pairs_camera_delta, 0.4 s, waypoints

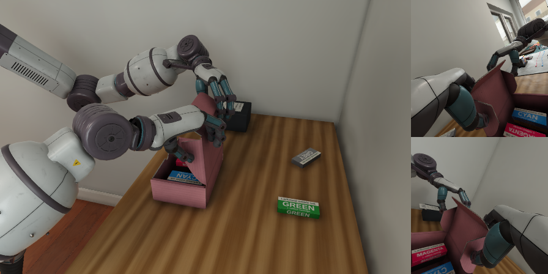R -11 24 664, 38 54 76, 78 -62 5, 50, tips 23 23 153, 30 93 155, 6 93 155. L 30 -60 801, 15 99 1, -47 7 88, 50, tips 23 -22 153, 29 -93 155, 6 -93 155. Base. Camera 534, -1 -86 -51

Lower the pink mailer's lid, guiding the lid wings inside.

R: position x=-22 y=+9 z=+14 rotation rx=-3.9 ry=+3.3 rz=-9.7 grip=-1 thumb thumb_x=+0 thumb_y=+1 thumb_z=+0 index index_x=+0 index_y=+0 index_z=+0 | L: position x=-23 y=+10 z=+11 rotation rx=-1.2 ry=+7.4 rz=-7.8 grip=-1 thumb thumb_x=-1 thumb_y=-1 thumb_z=+0 index index_x=+0 index_y=+0 index_z=+0 middle middle_x=+0 middle_y=+0 middle_z=+0 | base forward=+0 left=+0 turn_left=+0.0
